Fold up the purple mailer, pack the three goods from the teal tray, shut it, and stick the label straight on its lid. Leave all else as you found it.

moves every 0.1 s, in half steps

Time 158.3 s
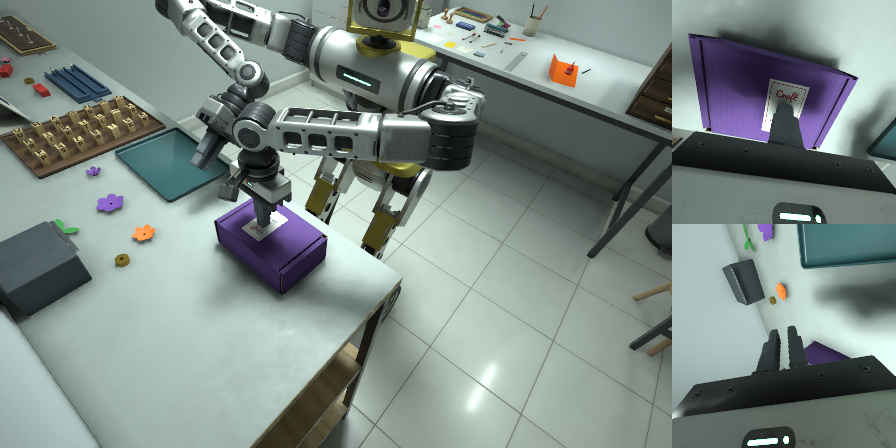C546 R441622410453560435539580546012e420569495 L480633381500600500424500565000e551571371

R469494508507506496500 L525492529
L527504528
L514514515
L502516503
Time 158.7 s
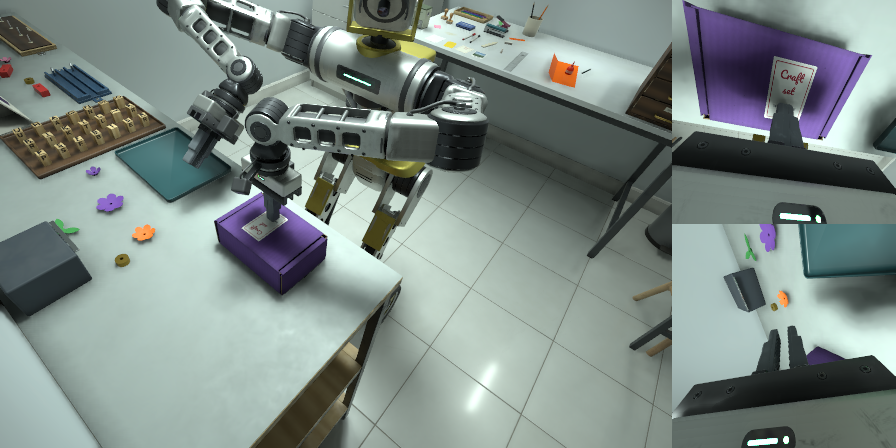C546 R439622410453561437541579546012e420568498 L484634386500600500424500565000e554570370

hold
L500498500
L500486500
L500482500
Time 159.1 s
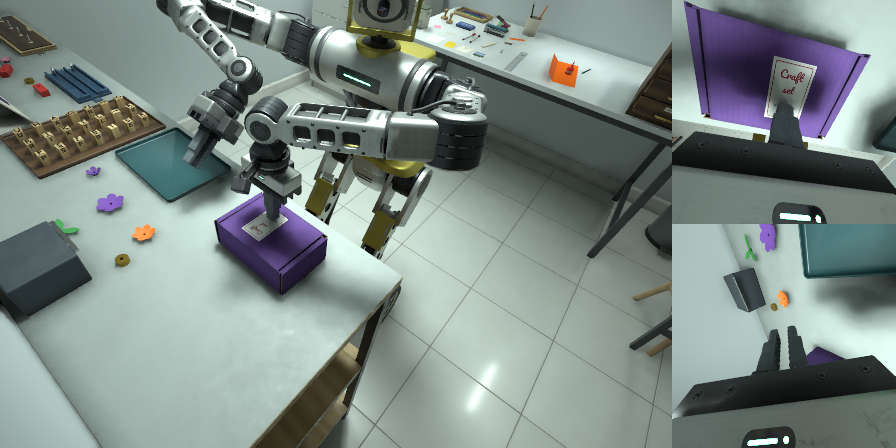C546 R439622410453561437541579546012e420568498 L484632386500600500424500565000e554570370

hold
hold
R499498498500500500540 L499496498500500500540
R499490498500500500540 L501474494500500500540
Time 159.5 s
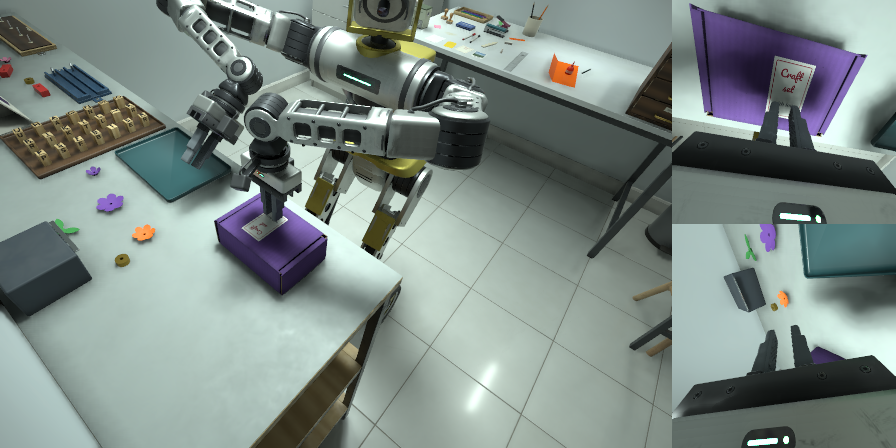C546 R439621410453561437541579546036e420568498 L484631386500600500424500565030e554569370

R500480500501500502540 L503448486500500500540e510472505
R500472500500500500519 L509430469500500500530
R500468500 L512424452
R500476500 L514428439
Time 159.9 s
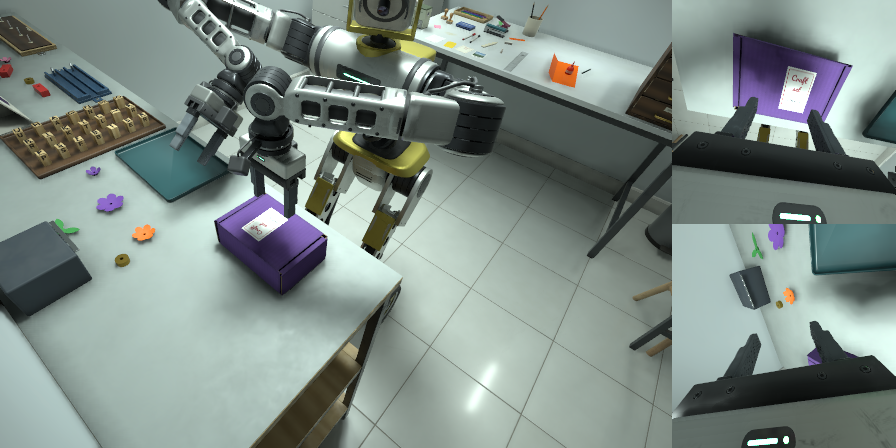C546 R439616410453561437541579546070e420566499 L486616378500600500424500565070e557563371

R500484500 L514440437
L509466459
hold
hold
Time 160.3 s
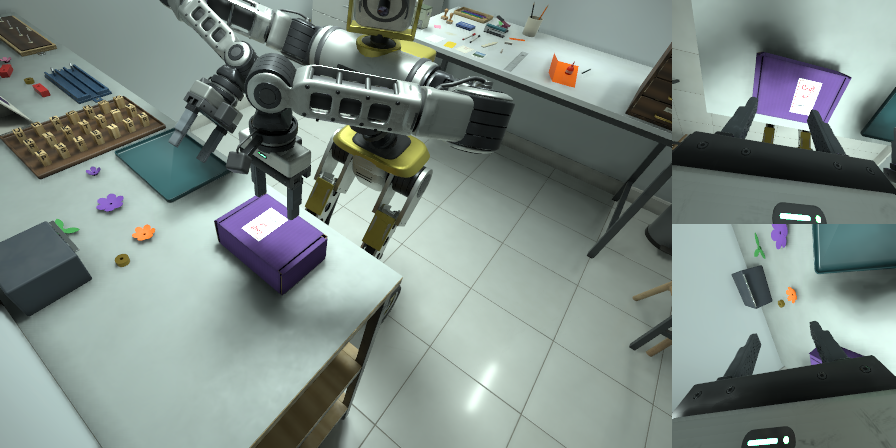C546 R439614410453561437541579546070e421565500 L488610371500600500424500565070e560562371

hold
R500500500 L500500500
hold
hold
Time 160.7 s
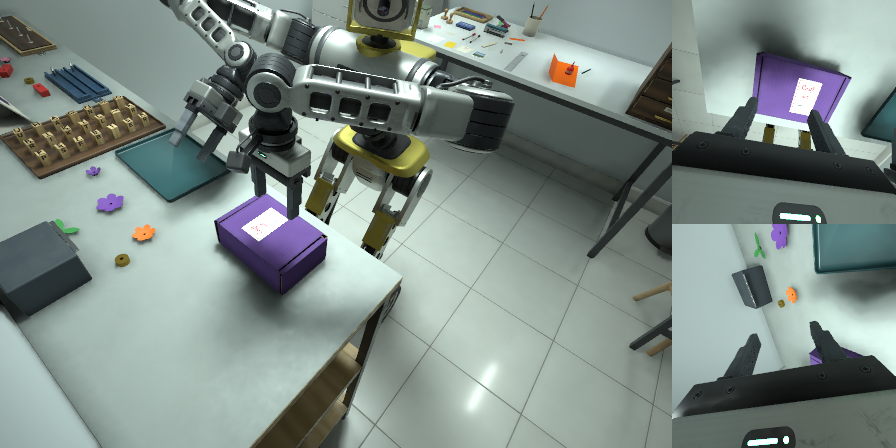C546 R439614410453561437541579546070e421565500 L488610371500600500424500565070e560562371

hold
hold
hold
hold
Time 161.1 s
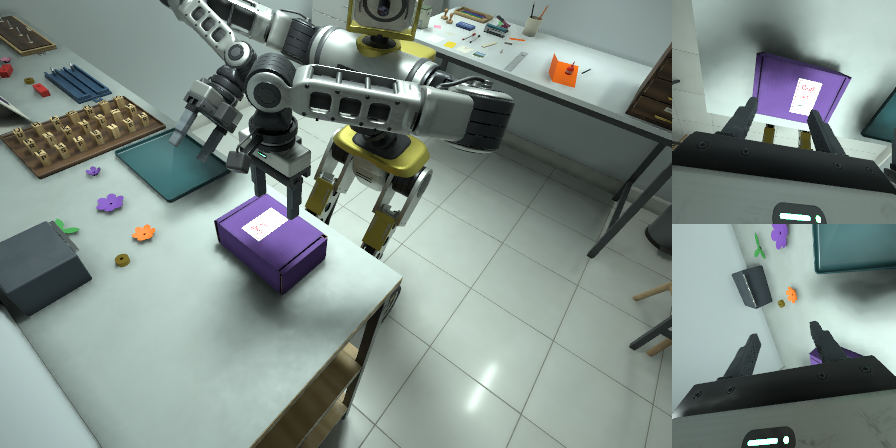C546 R439614410453561437541579546070e420565500 L488610371500600500424500565070e560562371

done
